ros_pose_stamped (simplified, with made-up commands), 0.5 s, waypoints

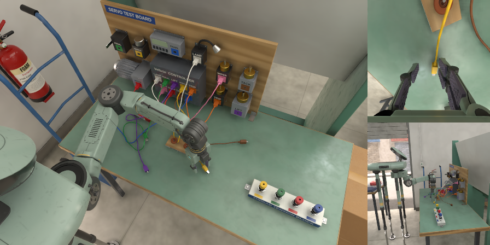R 555 -286 42, -3 -8 -100, 92 -40 1, 46. Base. Camera 160 -480 1008, 48 30 -83, 45 -89 -6
pose: {position: {x: 0.5554, y: -0.2863, z: 0.0419}, orientation: {x: 0.835, y: 0.549, z: -0.033, w: 0.025}}
gripper: {position: 0.0461}
base: {forward: 0.0000, left: 0.0000, turn_left: 0.000}

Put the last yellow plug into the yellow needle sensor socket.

pose: {position: {x: 0.5645, y: -0.2974, z: 0.0724}, orientation: {x: 0.835, y: 0.549, z: -0.033, w: 0.024}}
gripper: {position: 0.0321}
